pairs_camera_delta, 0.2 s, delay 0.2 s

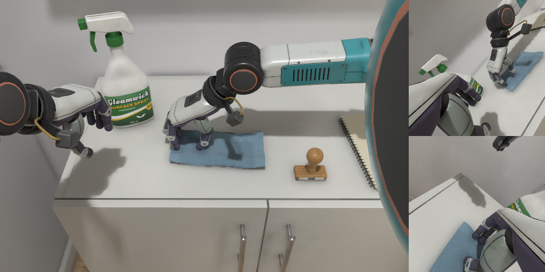R -35 17 781, 1 70 72, -100 -6 7, 33, tips 15 23 122, 21 72 123, 4 71 123, -13 72 119, -28 74 108. L -182 2 609, 7 60 80, -34 77 -54, 42, tips 15 -19 122, 21 -76 123, 4 -77 123, -12 -77 119, -27 -79 107. Camera 589, -3 -70 -71

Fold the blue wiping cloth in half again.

R: position x=+2 y=+2 z=+2 rotation rx=+0.0 ry=+0.1 rz=-0.1 grip=-7 thumb thumb_x=+0 thumb_y=+5 thumb_z=+0 index index_x=+0 index_y=-3 index_z=+0 middle middle_x=-1 middle_y=-5 middle_z=+0 ring ring_x=+0 ring_y=-5 ring_z=+0 little little_x=+0 little_y=-3 little_z=+0 | L: position x=+0 y=+0 z=+1 grip=+1 thumb thumb_x=+0 thumb_y=+0 thumb_z=+0 index index_x=+0 index_y=+0 index_z=+0 middle middle_x=+0 middle_y=+1 middle_z=+0 ring ring_x=+0 ring_y=+0 ring_z=+0 little little_x=+0 little_y=+0 little_z=+0
